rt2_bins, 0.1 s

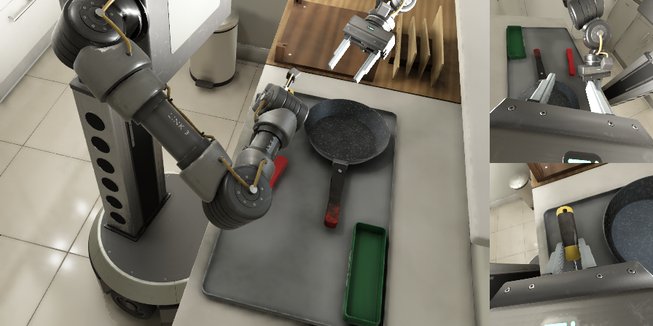R 319 115 56, -10 69 -72, 99 15 0, 27. L 447 147 220, -22 -82 -53, -97 26 0, 60. Base. Camera 588 -800 941, -24 61 -76, 90 43 6

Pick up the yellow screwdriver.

0 137 118 138 139 129 118 254 128 128 128 128 128 128 115 128 128 128
